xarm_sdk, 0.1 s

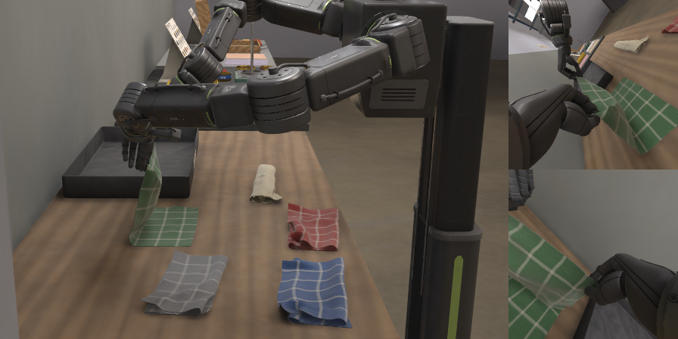R 571 -85 186, 14 0 -99, 98 12 14, 0, tips 14 36 103, 18 47 105, 3 39 104, -10 38 102, -23 40 92. L 570 122 170, 17 -21 -96, 7 98 -20, 0, tips 13 -39 101, 17 -47 105, 3 -47 104, -11 -43 102, -24 -45 92. Base. Camera 380 1544 570, -3 -96 -27, -100 3 1
right.set_servo_cartesian([570.9, -85.4, 185.6, 171.7, 1.1, 96.5])
right.set_gripper_position(0)
right.move_thumb(14.2, 36.1, 102.7)
right.move_index(18.3, 46.8, 105.2)
right.move_middle(3.3, 38.8, 104.0)
right.move_ring(-10.2, 37.9, 101.6)
right.move_little(-22.6, 40.0, 91.8)
left.set_servo_cartesian([570.0, 122.1, 170.1, -168.1, 10.6, 178.2])
left.set_gripper_position(0)
left.move_thumb(13.0, -39.4, 101.0)
left.move_index(17.5, -47.2, 104.7)
left.move_middle(3.4, -46.6, 104.1)
left.move_ring(-10.7, -42.7, 102.3)
left.move_little(-23.6, -45.2, 91.6)
base.move(0.0, 0.0, 0.0)

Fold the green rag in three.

right.set_servo_cartesian([573.2, -86.0, 179.8, 171.8, 1.0, 96.5])
right.move_thumb(14.9, 51.3, 95.7)
right.move_index(17.0, 36.2, 100.9)
right.move_middle(3.9, 34.7, 101.8)
right.move_ring(-10.2, 38.0, 101.6)
right.move_little(-22.7, 40.0, 91.8)
left.set_servo_cartesian([572.3, 121.9, 165.3, -168.1, 10.2, 178.1])
left.move_thumb(15.0, -49.2, 96.4)
left.move_index(17.2, -37.8, 100.8)
left.move_middle(3.6, -43.3, 102.6)
left.move_little(-23.5, -45.6, 91.6)
